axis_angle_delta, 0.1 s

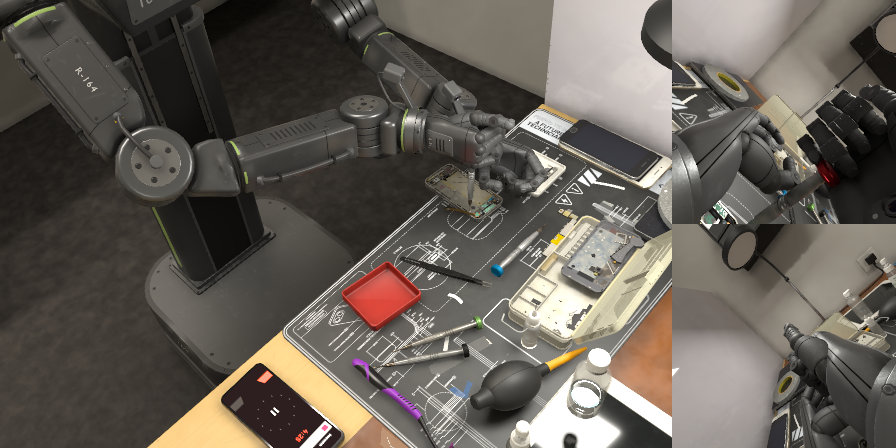R 557 182 162, 40 92 0, 91 -40 6, 0, tips 46 84 65, 19 39 48, 4 38 45, -11 35 39, -23 36 53. L 596 133 86, 58 -82 0, -82 -58 0, 11, tips 15 -22 91, 14 -57 92, 5 -36 62, -8 -34 56, -18 -33 50. Base. Camera 937 -415 763, -53 39 -75, 69 72 -11

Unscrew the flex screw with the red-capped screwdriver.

right position: 0.0 0.0 0.1; rotation: 0.95 -0.31 -0.04 0.2; index: 0.0 0.2 -0.1; middle: 0.0 0.2 0.0; ring: 0.0 0.1 -0.1; little: 0.0 0.1 0.0
left position: 0.0 0.0 0.0; gripper: 1.1; thumb: 0.0 0.0 0.0; index: 0.0 0.0 0.0; middle: 0.0 0.0 0.0; ring: 0.0 0.0 0.0; little: 0.0 0.0 -0.1
base: 0.0 0.0 0.0
